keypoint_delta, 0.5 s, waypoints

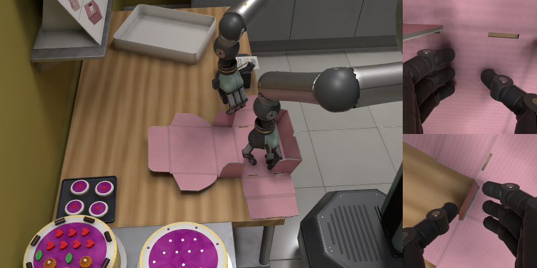R 76 1066 1144, 7 100 2, 58 -2 -82, 27, tips 0 -23 144, 23 22 146, 0 22 147, -23 23 146. L 171 1153 971, 0 100 0, -100 0 -7, 28, tips 0 22 144, 23 -25 146, 0 -24 146, -23 -24 146. Base. Camera 1992, -1 73 69, 100 2 0

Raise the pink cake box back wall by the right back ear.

R483515493523499503479501495t500500501i500498500m500497500r500497500 L500513500494499499502500500t500504502i500501501m500500501r500501501 B500500500
